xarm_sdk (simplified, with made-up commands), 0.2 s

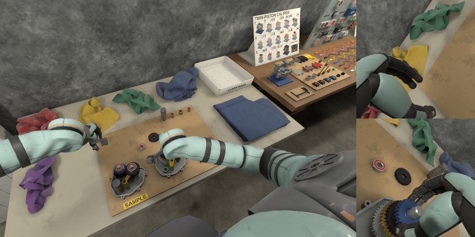R 411 -179 97, 0 0 -100, 97 -23 0, 36, tips 13 14 104, 20 62 105, 6 63 106. L 519 36 160, 0 0 -100, -96 27 0, 38, tips 12 -14 104, 20 -64 105, 5 -64 105. Base. Camera 77 -40 688, 57 -33 -75, -49 -87 1
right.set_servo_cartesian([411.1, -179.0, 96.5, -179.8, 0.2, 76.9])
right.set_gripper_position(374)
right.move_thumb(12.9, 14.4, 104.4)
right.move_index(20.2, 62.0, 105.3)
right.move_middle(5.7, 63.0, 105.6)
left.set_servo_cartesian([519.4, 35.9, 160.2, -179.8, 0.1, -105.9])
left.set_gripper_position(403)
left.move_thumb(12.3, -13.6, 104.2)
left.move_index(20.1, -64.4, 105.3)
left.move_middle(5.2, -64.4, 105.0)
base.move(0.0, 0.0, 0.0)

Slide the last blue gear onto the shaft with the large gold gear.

right.set_servo_cartesian([411.0, -179.1, 95.7, -179.8, 0.1, 76.9])
right.set_gripper_position(401)
right.move_thumb(13.1, 14.1, 104.3)
right.move_index(20.2, 63.3, 105.3)
right.move_middle(5.7, 64.3, 105.5)
left.set_servo_cartesian([519.7, 35.8, 160.0, -179.8, 0.0, -105.9])
left.set_gripper_position(402)
left.move_thumb(12.4, -13.5, 104.2)
left.move_index(20.2, -64.7, 105.1)
left.move_middle(5.1, -64.5, 105.0)
base.move(0.1, -0.1, 0.0)
